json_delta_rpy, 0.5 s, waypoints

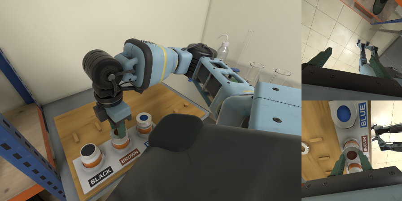R 381 -245 106, 0 0 -100, -97 25 0, 40. L 261 345 294, 0 0 -100, 0 -100 0, 110. Base. Head -56 40. Camera 140 -71 456, 43 -64 -64, -83 -55 0

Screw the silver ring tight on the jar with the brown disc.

{"right": {"position": {"x": -0.2, "y": 0.2, "z": -17.1}, "rotation": {"roll": -0.3, "pitch": -0.2, "yaw": -34.9}}, "left": {"position": {"x": -0.4, "y": -0.5, "z": 0.2}}, "base": {"forward": -0.1, "left": 0.0, "turn_left": 0.0}}
